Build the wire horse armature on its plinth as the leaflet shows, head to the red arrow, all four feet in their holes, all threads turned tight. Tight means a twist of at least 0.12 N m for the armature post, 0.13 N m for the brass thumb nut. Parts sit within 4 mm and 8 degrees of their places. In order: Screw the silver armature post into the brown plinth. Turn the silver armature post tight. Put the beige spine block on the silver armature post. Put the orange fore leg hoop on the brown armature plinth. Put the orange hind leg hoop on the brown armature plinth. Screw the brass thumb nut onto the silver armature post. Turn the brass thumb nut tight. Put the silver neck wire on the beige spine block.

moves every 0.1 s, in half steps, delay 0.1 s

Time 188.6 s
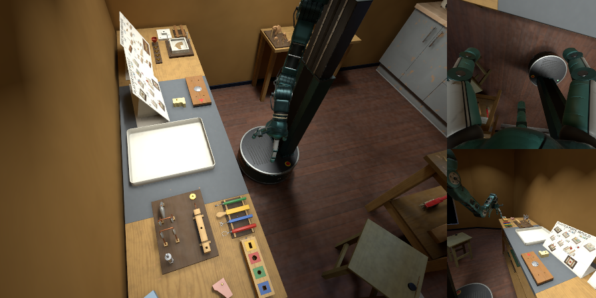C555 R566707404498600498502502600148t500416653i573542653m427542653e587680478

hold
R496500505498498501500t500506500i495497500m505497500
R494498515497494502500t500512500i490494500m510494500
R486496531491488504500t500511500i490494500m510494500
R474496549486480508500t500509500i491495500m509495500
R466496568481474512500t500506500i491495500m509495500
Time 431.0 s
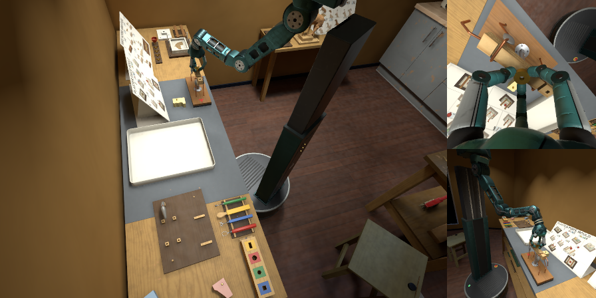C555 R472718553499600500546501411024t500480652i518510652m483510651e536668502

R500502500494578499500
R500500500494602499500
R498500501493612500500
R501498502490614503500
R503498500488612507500
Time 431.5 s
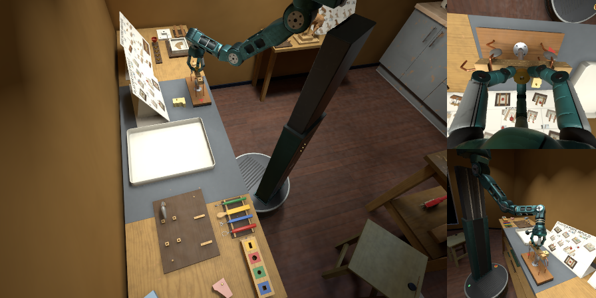C555 R472718554497600496471496404024t500480652i518510652m483510651e525659506

R503498500489612508500m510496495
R502496499492614509500m511495495
R500496497494612509500m511495495
R499496496498612507500m511495495
R499496496498612504500m511496495
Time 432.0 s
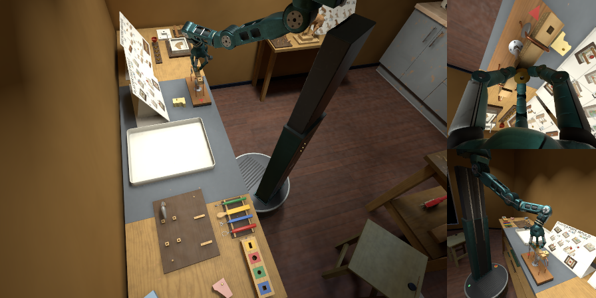C555 R472718554485599498403485480024t500480652i518510652m483510652e518644515

R498496497498612501500m511495495
R496496495498612501500m511495495
R496496498500612503500m511495495
R496496498500612503500m511495495
R494498499498614501500m511495495
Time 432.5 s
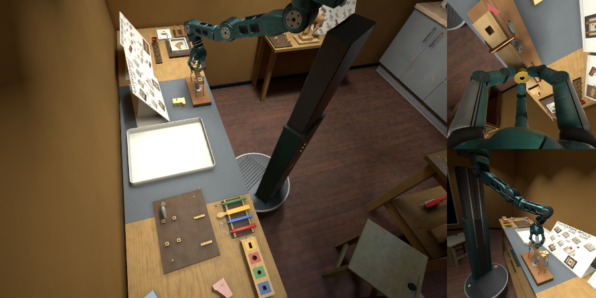C555 R472717553490599513437483575024t500480652i518510652m483510652e518639521

R494498499496614501500m511495495
R496498501491612502500m511495495
R497500502491612504500t500506498m512495494
R497500502490612507500m512495494
R497502502490612510500m512495494
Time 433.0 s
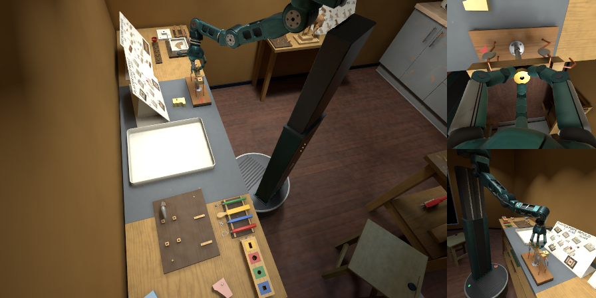C555 R472717553505599511537488592024t500480652i518510652m483510652e525649520

R500502503491612512500m512495495
R500502503496612511500m511496495
R498504501498612507500m511496495
R498502501499608506500m511496494
R498502501501588504500m511496495
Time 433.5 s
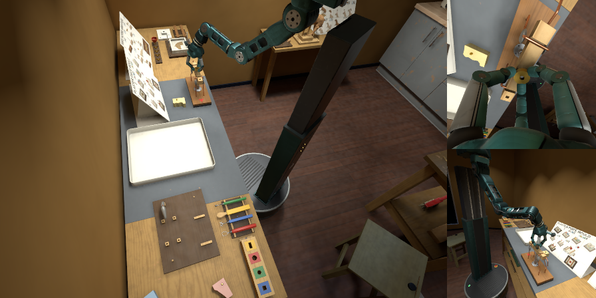C555 R472718553502600501598498522024t500480652i518510652m483510652e537664511

R497502500501564502500t500505498i492496496m509497496
R497502500502534499500t500502499i497498499m503499499
Rt500499500i500500499m499500500
R500502500t500498500i501500500m499501500
Rt500497500i501501500m499501500
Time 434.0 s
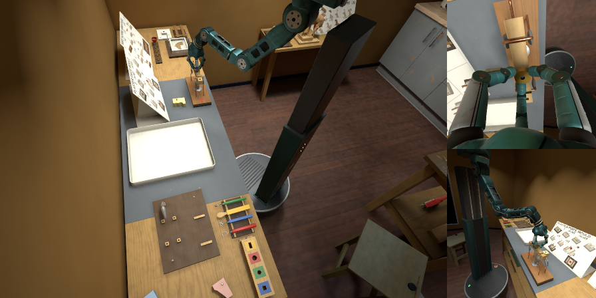C555 R471717553499600500592501462025t500480652i519511652m482510652e539668506

Rt500497500i501501500m498501500
Rt500497500i502501500m497501500
hold
Rt500498500
hold
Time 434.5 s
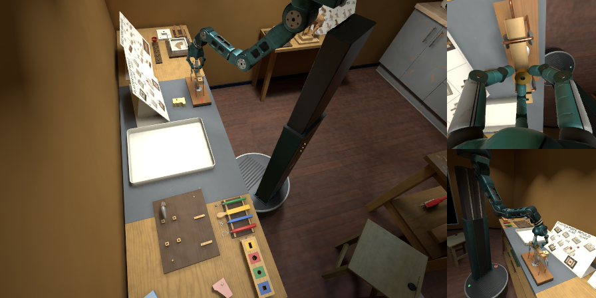C555 R471718553500600500592500462033t500475652i522512652m479512652e539668506

Rm499501500
R500500500500502500500i501500500
Rt500499500
R500500500500500500500
R500500500500496500500
R500496500500476500500
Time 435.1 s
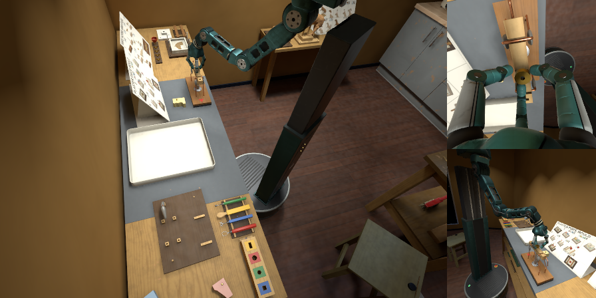C555 R471718553500600500592500462035t500474652i522513652m478513652e539668506

R503494500500452500500
R503494500499426498500
R500496500499404496500
R498498501501394494500
R498498501502392493500
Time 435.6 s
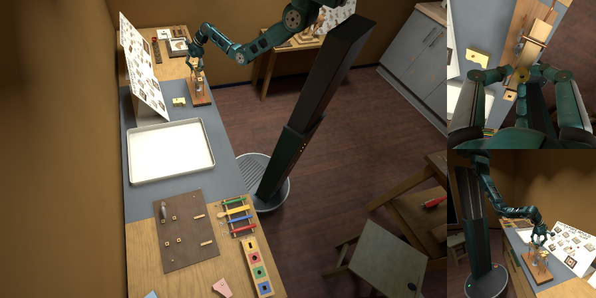C555 R472717553502600501597498525036t500474652i522513652m478513652e537664512

R498496501506390491500
R499496498508392491500
R498498497510392493500
R500500497509392496500
R502498499509392498500
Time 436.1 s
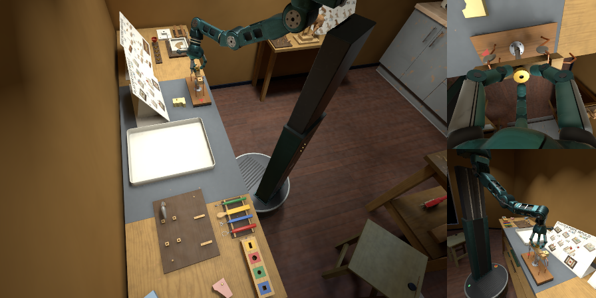C555 R472716553503599512527487595036t500474652i522513652m478513652e525649520

R502498499507392500500
R502498499503392500500
R503500500500392500500
R501500502500392500500
R500498500500392500500
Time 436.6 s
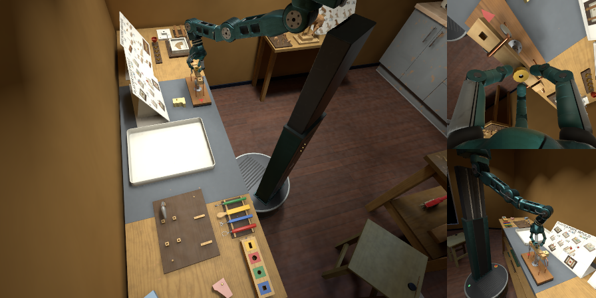C555 R472716553490599513440483578036t500474652i522513652m478513652e518639521

R500498500502392499500
R500500500502392499500
R498500501500392497500
R498500501501392494500
R498500501504392492500
